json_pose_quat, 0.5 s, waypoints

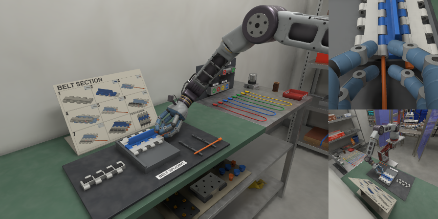R 487 -645 62, 79 15 -59, 18 -98 0, 11, tips 18 -14 147, 18 13 146, -18 14 147, -18 -14 146. Base. Camera 841 39 490, -44 -81 -39, -87 49 -3
{"arm": {"position": [0.487, -0.645, 0.062], "rotation": [0.041, -0.889, -0.081, -0.449], "gripper": 0.011, "thumb": [0.018, -0.014, 0.147], "index": [0.018, 0.013, 0.146], "middle": [-0.018, 0.014, 0.147], "ring": [-0.018, -0.014, 0.146]}, "base": [0.000, 0.000, 0.000]}

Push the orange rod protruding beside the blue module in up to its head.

{"arm": {"position": [0.476, -0.646, 0.072], "gripper": 0.016, "thumb": [0.018, -0.015, 0.147], "index": [0.018, 0.016, 0.147], "middle": [-0.018, 0.016, 0.146], "ring": [-0.018, -0.017, 0.146]}}
